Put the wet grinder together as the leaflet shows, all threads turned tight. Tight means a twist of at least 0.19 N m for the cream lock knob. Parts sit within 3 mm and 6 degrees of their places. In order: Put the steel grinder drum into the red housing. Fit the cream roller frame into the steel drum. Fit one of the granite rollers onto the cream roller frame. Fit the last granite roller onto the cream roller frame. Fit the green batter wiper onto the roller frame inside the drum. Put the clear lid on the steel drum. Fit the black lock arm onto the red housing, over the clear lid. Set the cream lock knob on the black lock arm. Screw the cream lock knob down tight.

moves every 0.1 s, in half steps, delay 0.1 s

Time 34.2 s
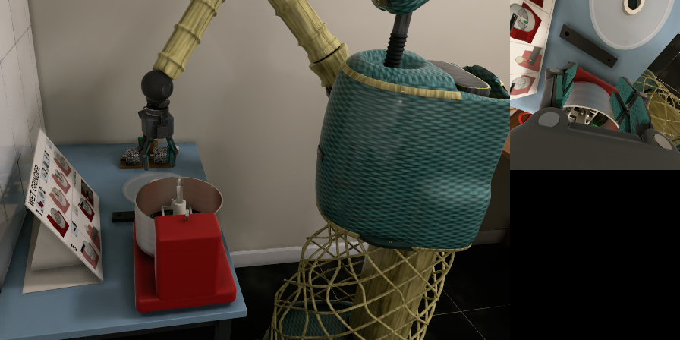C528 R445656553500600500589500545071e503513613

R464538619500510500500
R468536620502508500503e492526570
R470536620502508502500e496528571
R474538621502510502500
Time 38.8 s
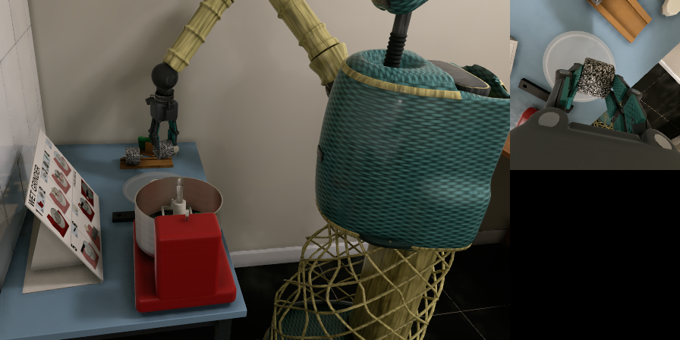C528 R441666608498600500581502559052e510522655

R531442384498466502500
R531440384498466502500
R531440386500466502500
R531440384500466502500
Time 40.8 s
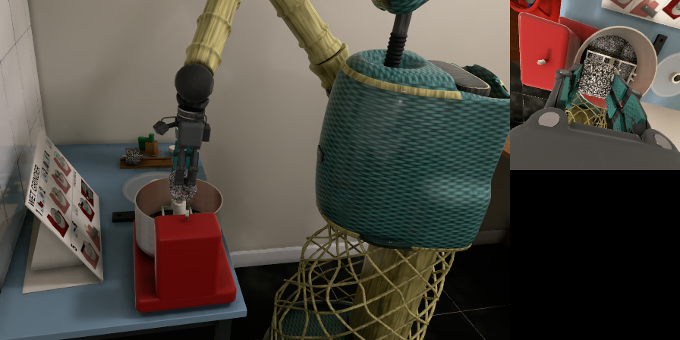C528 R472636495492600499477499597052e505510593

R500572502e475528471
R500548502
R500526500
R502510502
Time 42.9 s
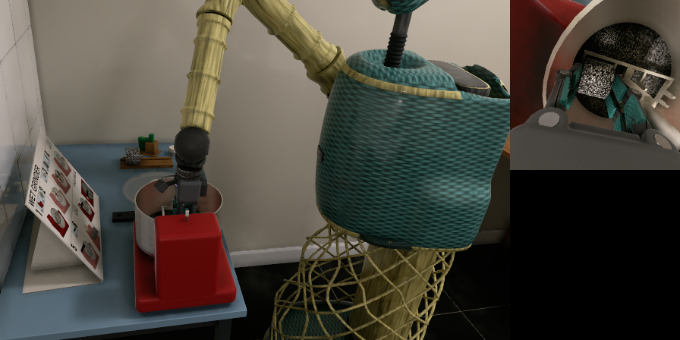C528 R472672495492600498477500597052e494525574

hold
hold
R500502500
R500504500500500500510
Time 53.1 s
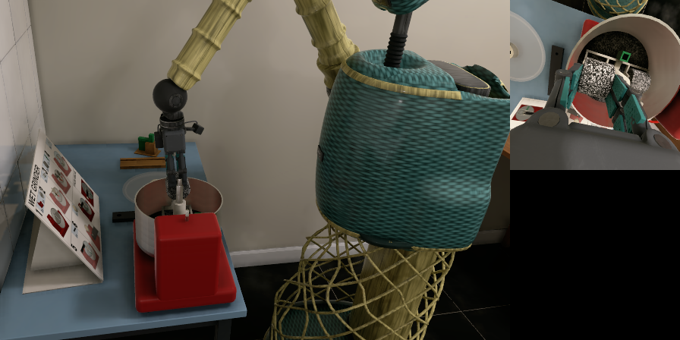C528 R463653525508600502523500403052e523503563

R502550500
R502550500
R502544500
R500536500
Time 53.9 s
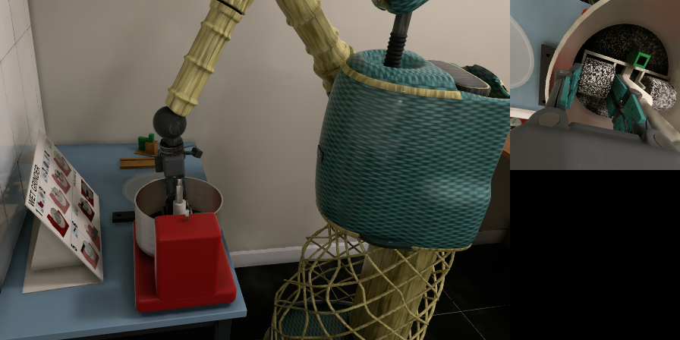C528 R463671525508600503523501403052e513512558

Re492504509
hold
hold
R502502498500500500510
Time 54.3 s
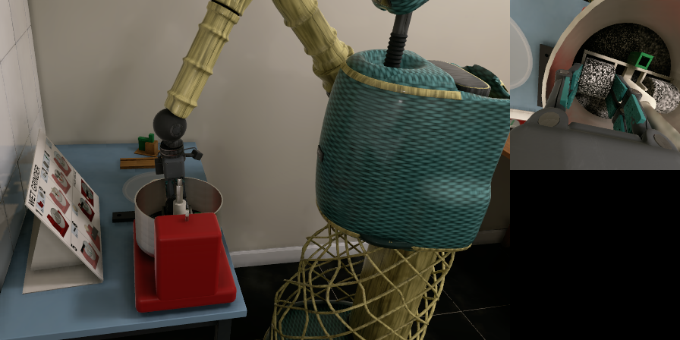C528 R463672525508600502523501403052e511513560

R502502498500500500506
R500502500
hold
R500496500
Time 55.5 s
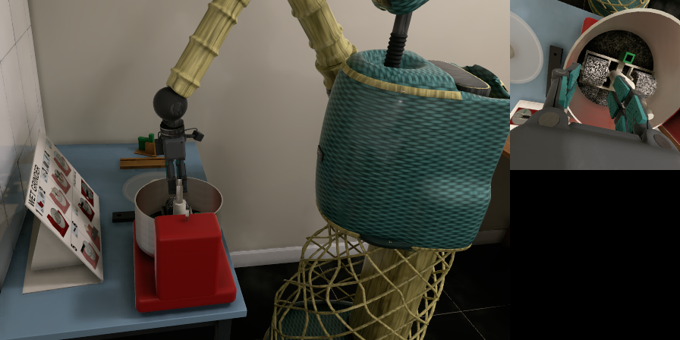C528 R464656525507600502523501403058e520504565

R486462538
R477484563500506500500
R470506588502508500500
R465520605502510502497
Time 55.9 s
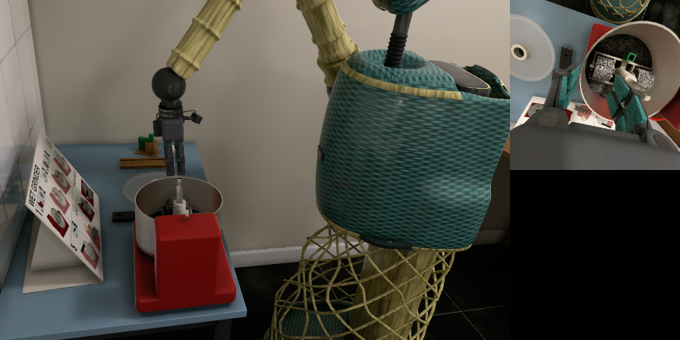C528 R461647533507600502521501402058e524499573

R462526611502510502500
R459528614502510502500
R460530616502510502500
R460530616502510502500
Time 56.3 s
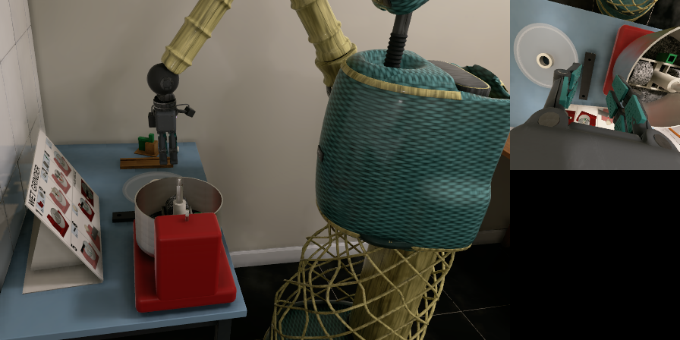C528 R453652556506600502513501401055e518501585

R461530615502510502500
R461528615501510504497e468522567
R459528614501510504500e472522570
R460530616502510502496
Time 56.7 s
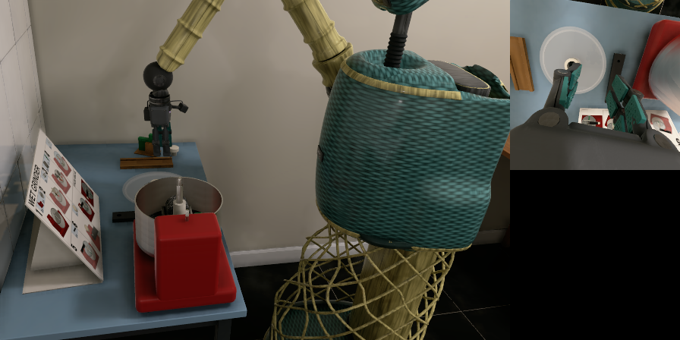C528 R444658581505600501506501400055e511505599

R460528616502510502500
R461528615502510502500
R461528615502510502500
R461528615501510504500
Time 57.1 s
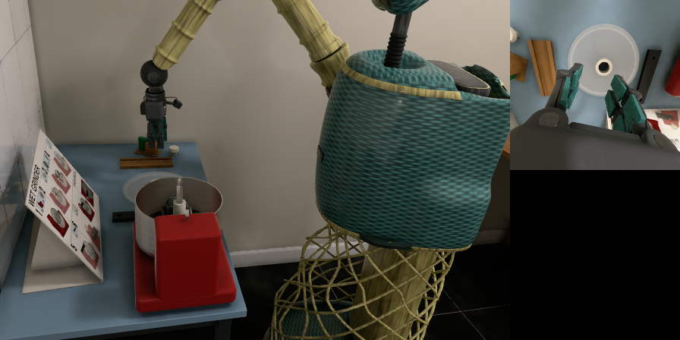C528 R435664606504600501498501400051e505511614

R459528614501510504500
R459528614502510502500
R461528615502510502500
R461528615502510502500
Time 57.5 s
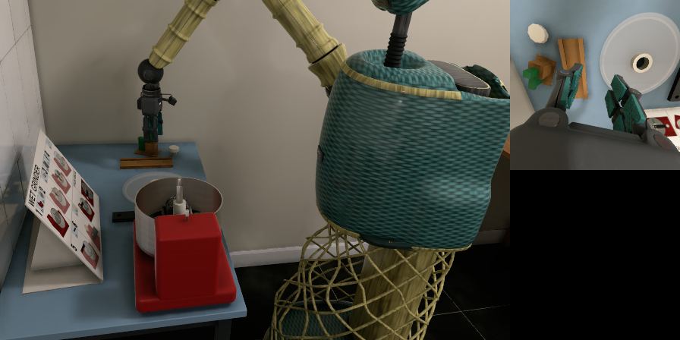C528 R427671631502600500491501400051e500520629

R461528615501510504500
R462526607501510504500
R467522595500508502500
R473518572500506502500
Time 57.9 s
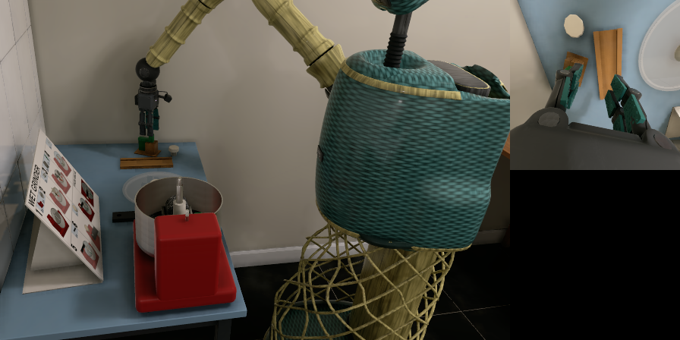C528 R418677656501600500483500401051e496530643

R483510545502504502500
R493504523
R496498507
R498498502
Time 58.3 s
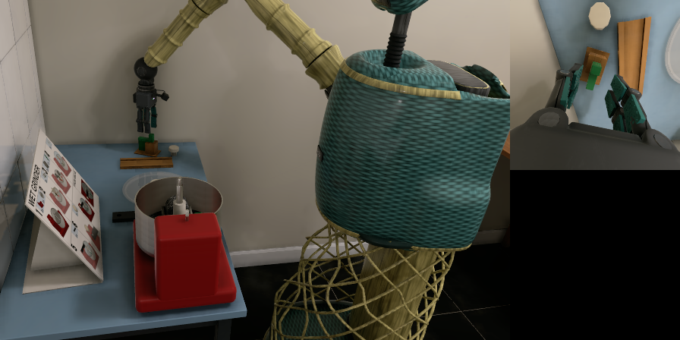C528 R414680668500600500480500402051e495536650

hold
R500500500500502500500
hold
hold
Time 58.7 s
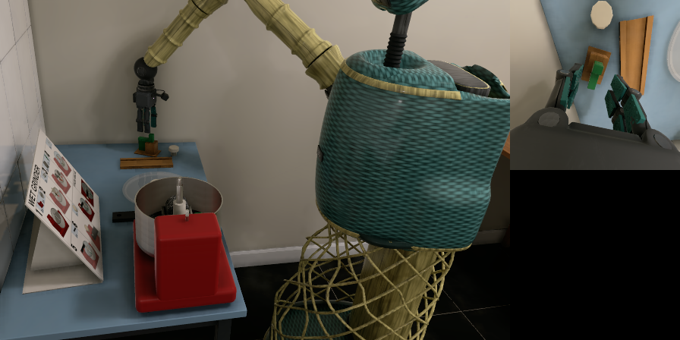C528 R414680668500600500480500402051e495536650

R502510498500498500500
R502522498
R502538498500498500500
R502544498500496500500e485528511
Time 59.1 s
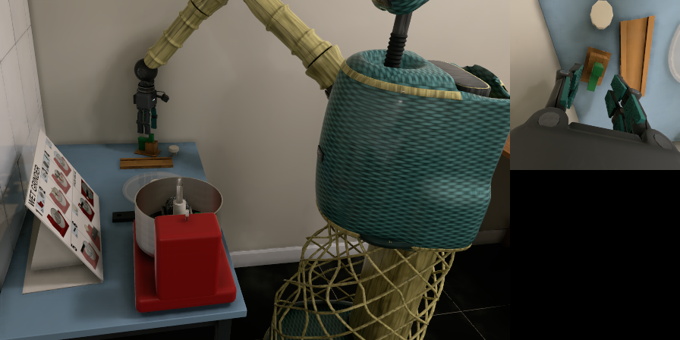C528 R414682668500600500480500402051e494537650

R502538498e488524510
R500524498e491516504
R501510496e496508501
hold
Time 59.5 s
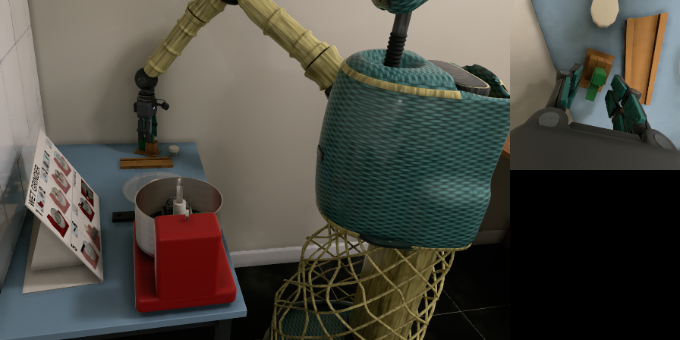C528 R414690668500600500482500402051e491542652

hold
R500498500500500500460
R500500500500500500460
R500500500500500500460
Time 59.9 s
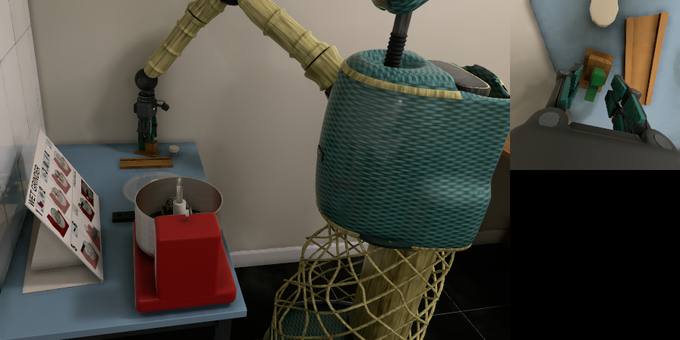C528 R414691668500600500482500402048e491543652

R502498498500500500472
hold
hold
hold
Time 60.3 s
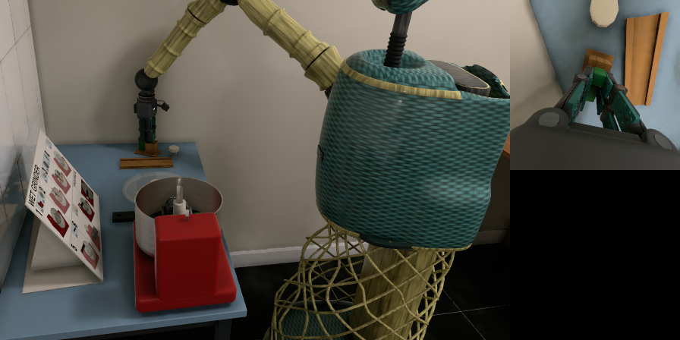C528 R415691668500600500482500402018e491543652

hold
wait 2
R500488500
R500476500
R500456498
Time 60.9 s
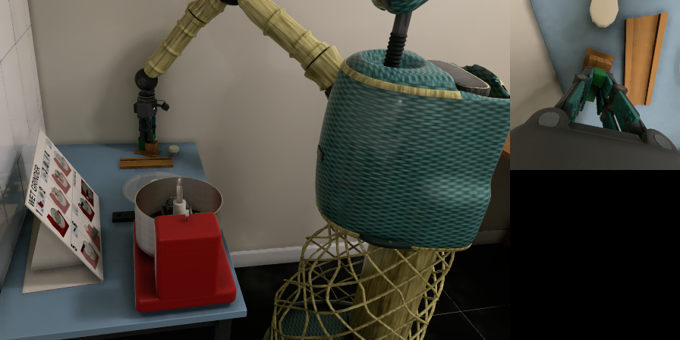C528 R414690668500600500482500402018e491542652

R500440498
R501424496
R502418490500496500500
R509424475500484500500
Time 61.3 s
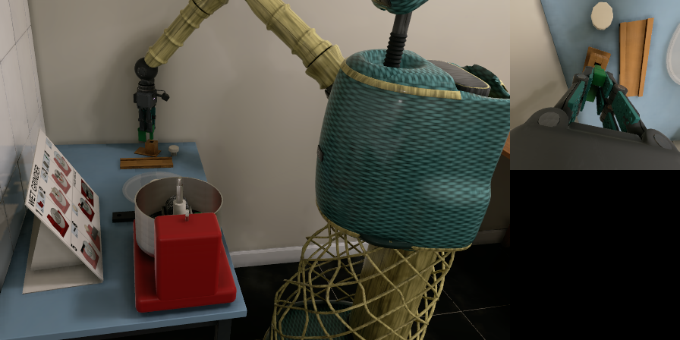C528 R415678668500600500482500402018e496535651

R521436455500470500500
R533450429500454500500
R544460405500440498500
R549468389500428498500e538458491
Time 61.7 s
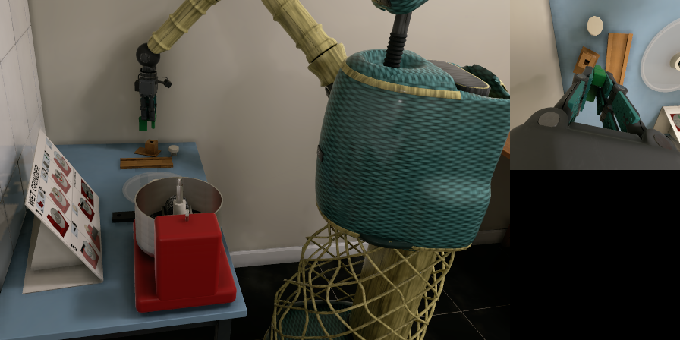C528 R419664659499600500503500400018e505523649

R552472384500424500500e539464498
R554474382498424500500
R554472382498422498500
R552472382498422498500
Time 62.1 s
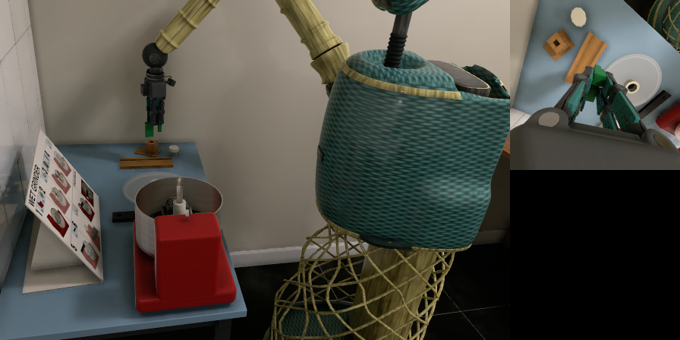C528 R430658634499600501555501417018e513515646

R553472380498422500500
R555472380498422500500
R554472382498422500500
R552474382498422500500e507494504
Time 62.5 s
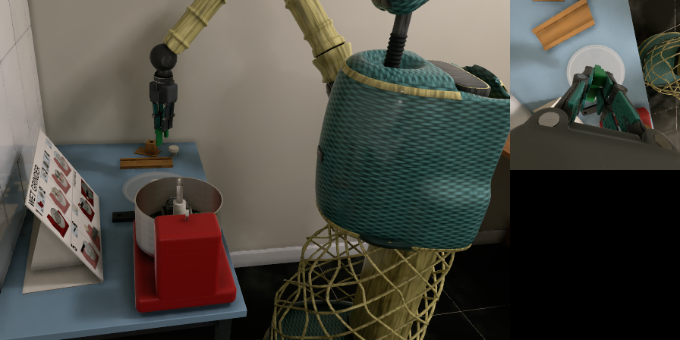C528 R441652609499600501592501462018e518509643

R553474380498422498500e502500502
R555474380498424498500e496502497
R554474382498424500500e491504492
R553472380496422499500
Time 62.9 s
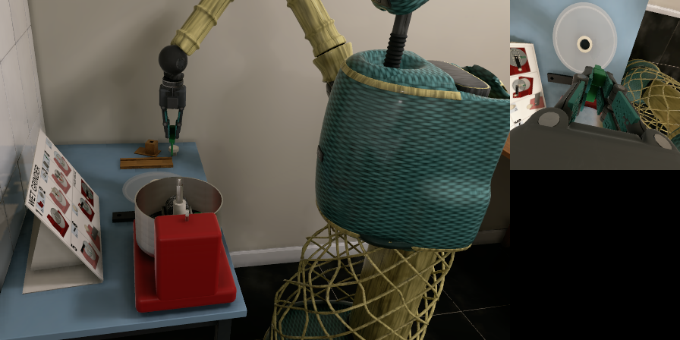C528 R453646584499600501598500519018e519507641

R555474380496422497500
R552474382498422500500
R553474380498422500500
R555476380498422498500
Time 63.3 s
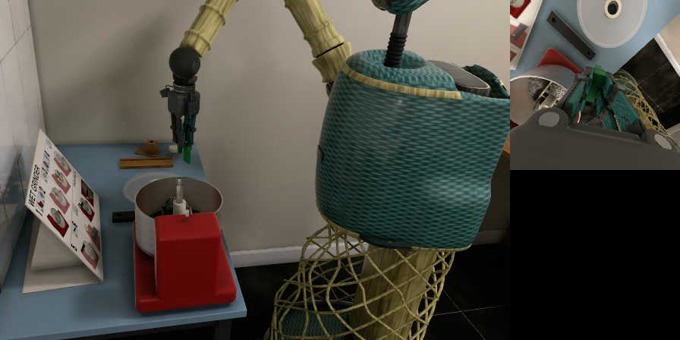C528 R464640559499600500571500570018e516508636

R553478380498422498500
R552478382496424499500
R552480384496426499500
R547494399498434500500e455528450
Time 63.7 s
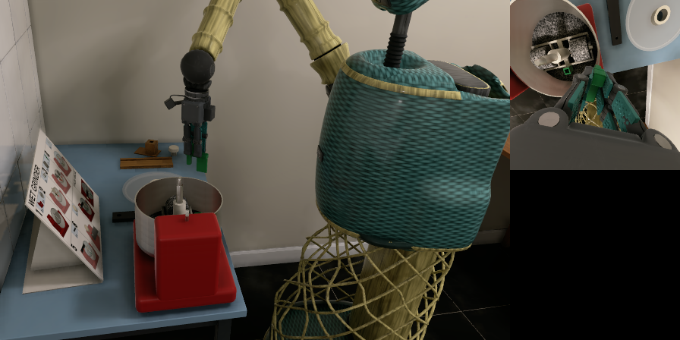C528 R476635533499600500521500598018e509510626

R535510417498448500500
R521534445498466498500
R512552470498480498500
R507568487
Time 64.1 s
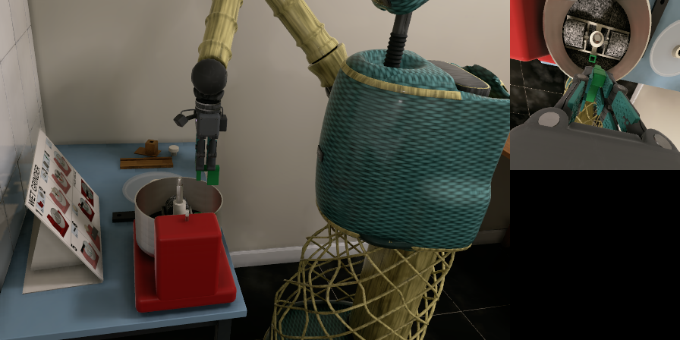C528 R484637516499600500482499598018e501515615

R503574496
R500570500
R500558500
R500540500
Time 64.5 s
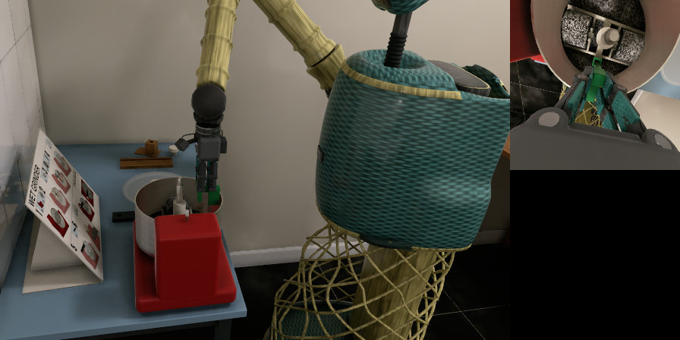C528 R484652514500600500478500598018e495520608

R500522500
R500510500
hold
hold
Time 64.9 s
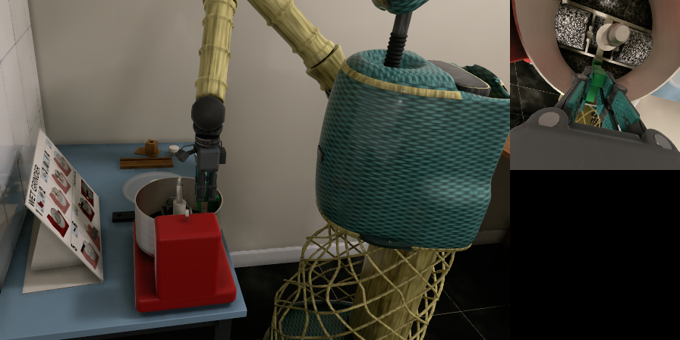C528 R484659514500600500478500598018e493522604

R500500500
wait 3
R502502498
R502506498500498502500
R500510498502498502500
R500512498
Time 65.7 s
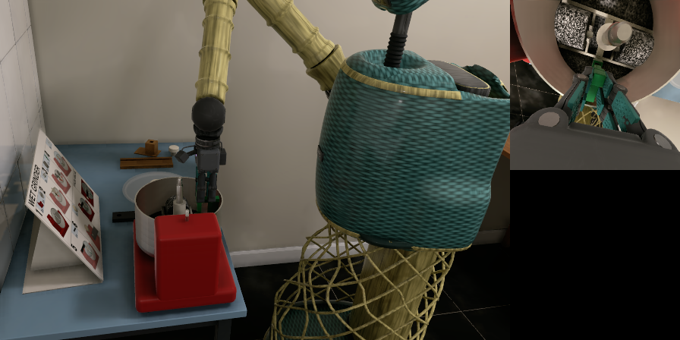C528 R485659514500600500478500597018e493522604

R500514498e494508491
R500514498500500502500e493508495
R500510500e497504495
R502506500e499502496
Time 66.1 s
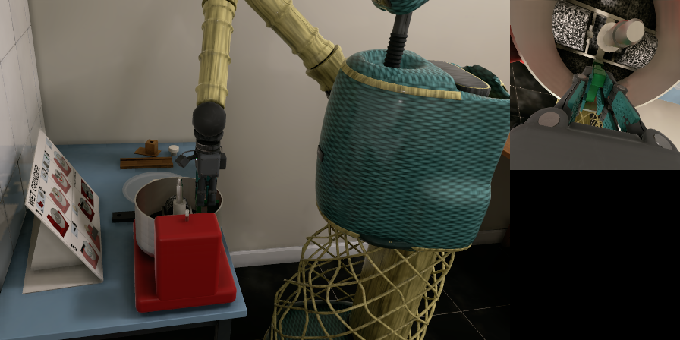C528 R485662514499600500477500597018e492523601

Re500500498
R500502500
hold
hold
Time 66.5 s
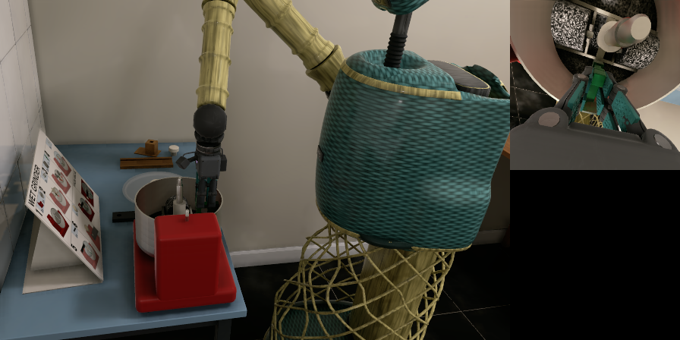C528 R485663514498600500477499597018e492524601

R500502500
R500506500
R500514500
R500520500
R500520498
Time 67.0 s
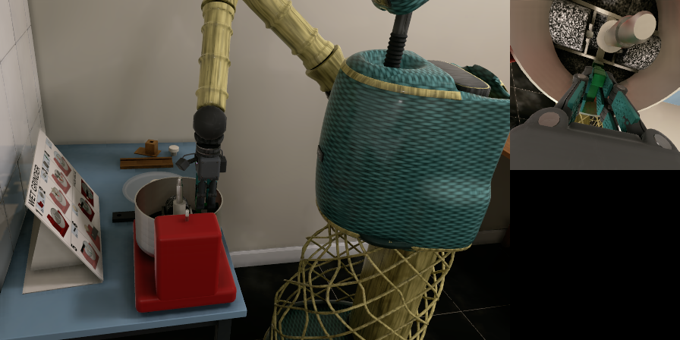C528 R485665514498600500477499597018e491524600

R500518498
R500514500
R500510500
hold
